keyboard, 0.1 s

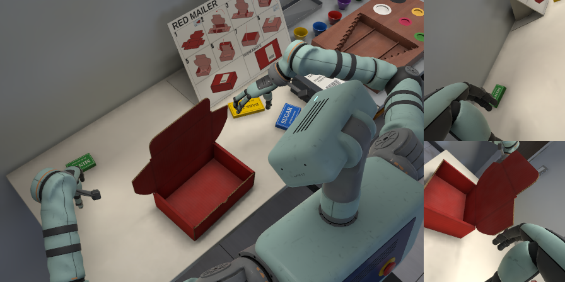R 101 961 831, -10 99 7, -98 -9 -19, 72, tips 13 -3 105, 18 82 105, 4 82 105. L -346 998 589, 0 100 0, 18 0 -98, 64, tips 13 -1 104, 18 -77 105, 4 -77 105. Base. Camera 1116, -1 80 60, 100 1 0

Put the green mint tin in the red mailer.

R> a1 f1 w1 L> a1 f1 w1
